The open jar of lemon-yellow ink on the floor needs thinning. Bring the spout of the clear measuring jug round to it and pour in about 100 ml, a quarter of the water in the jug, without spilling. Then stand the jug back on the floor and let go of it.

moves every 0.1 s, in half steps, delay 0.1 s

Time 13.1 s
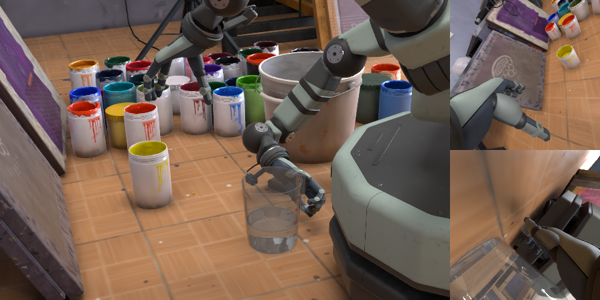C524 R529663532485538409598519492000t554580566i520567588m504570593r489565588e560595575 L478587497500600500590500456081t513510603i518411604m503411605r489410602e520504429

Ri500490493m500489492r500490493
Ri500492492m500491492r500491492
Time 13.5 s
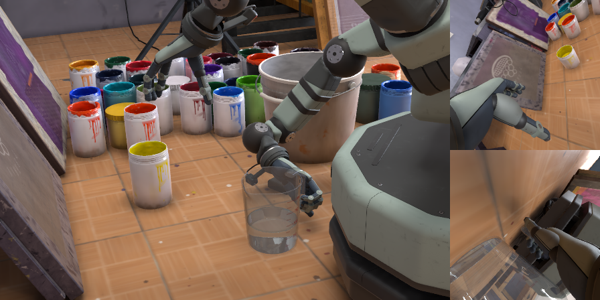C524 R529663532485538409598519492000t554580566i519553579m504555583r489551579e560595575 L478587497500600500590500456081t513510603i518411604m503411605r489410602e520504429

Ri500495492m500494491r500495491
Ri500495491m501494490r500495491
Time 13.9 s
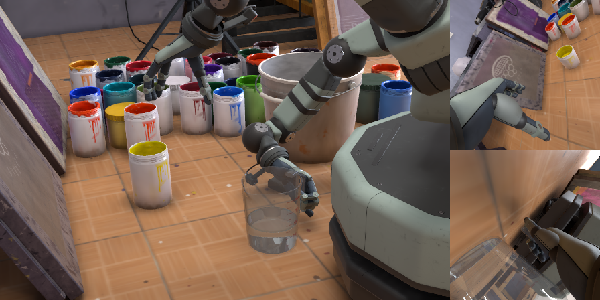C524 R529663532485538409598519492000t554580566i519546568m504546571r490543567e560595575 L478587497500600500590500456081t513510603i518411604m503411605r489410602e520504429

Rm500497494r500497494
Ri500501500m500501500r500501500
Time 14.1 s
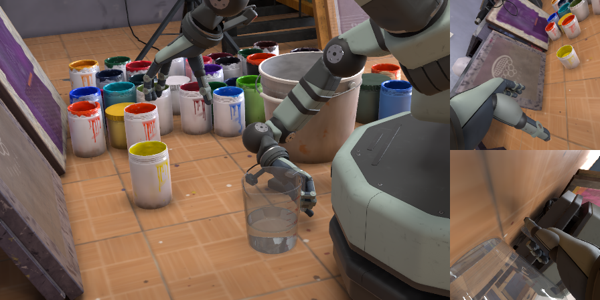C524 R529663532485538409598519492000t554580566i519543562m504543564r490540560e560595575 L478587497500600500590500456081t513510603i518411604m503411605r489410602e520504429

Ri500500499m500500499r500501500
Rr500500499
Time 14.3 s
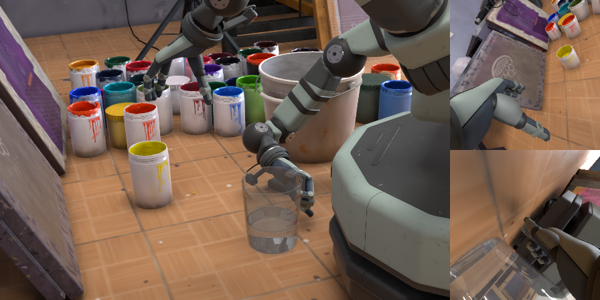C524 R529663532485538409598519492000t554580566i519542560m504542562r490539558e560595575 L478587497500600500590500456081t513510603i518411604m503411605r489410602e520504429

Ri500500498m500500498r500500499
Ri500500498m500500498r500500498
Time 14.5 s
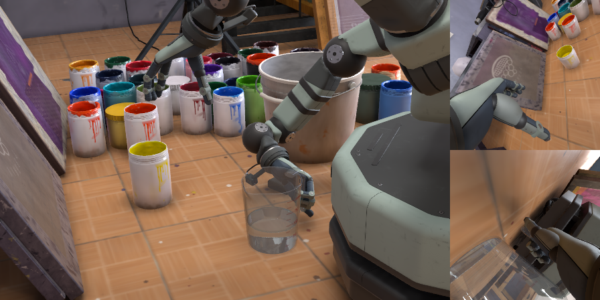C524 R529663532485538409598519492000t554580566i519542560m504542562r490540558e560595575 L478587497500600500590500456081t513510603i518411604m503411605r489410602e520504429

Ri500500498m500500498
Ri500500497m500500497r500500497
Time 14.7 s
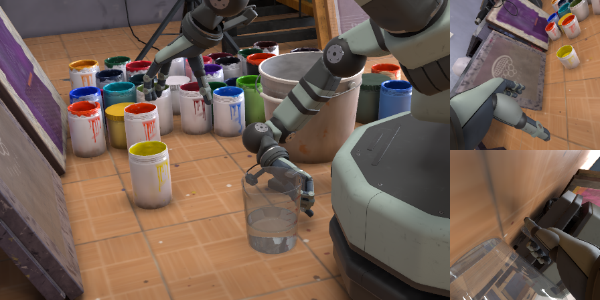C524 R529663532485538409598519492000t554580566i519542560m504542561r490540558e560595575 L478587497500600500590500456081t513510603i518411604m503411605r489410602e520504429

Rm500500497
Ri500500497m500500497r500500498
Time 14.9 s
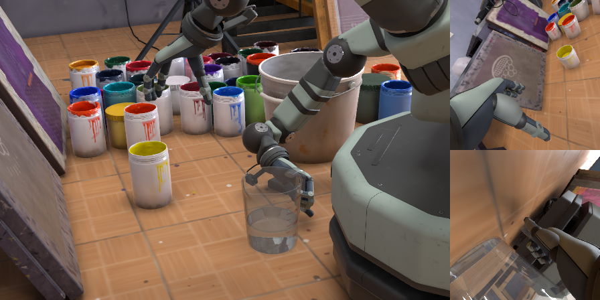C524 R529663532485538409598519492000t554580566i519542559m504542559r490540556e560595575 L478587497500600500590500456081t513510603i518411604m503411605r489410602e520504429

R500496500m500500497r500500498
R500490500i500500498
